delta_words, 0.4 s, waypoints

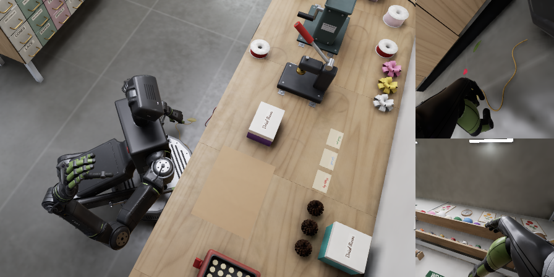R -268 867 332, 96 -19 19, -20 -98 5, 96, tips 15 -12 123, 21 106 124, 4 106 125, -13 107 122, -28 104 102. L -140 2003 1111, -8 98 19, -98 -11 15, 10, tips 18 -29 107, 17 -66 108, 6 -43 74, -10 -41 66, -21 -39 60. Camera 2062, 4 90 44, 100 -4 0

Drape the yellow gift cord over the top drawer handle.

R right 0 L right 6 down 12 near 16 tipnear 3 ccw 16 tipright 4 close 2t500499499i500502500m500499500r500500500l501500500
